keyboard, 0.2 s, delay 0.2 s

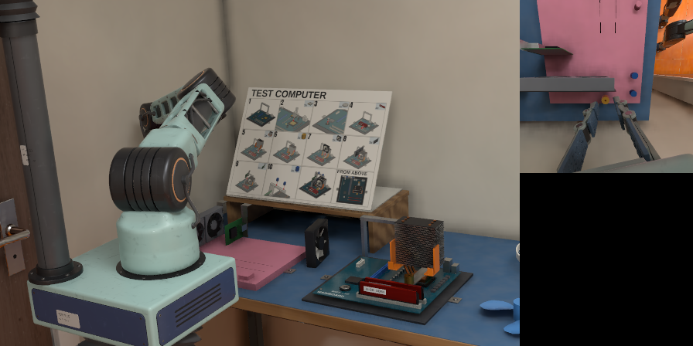R -277 658 1956, 0 100 -1, -32 -1 -95, 34. Base. Camera 726, -2 27 96, 100 8 0

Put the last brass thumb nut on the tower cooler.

> a1
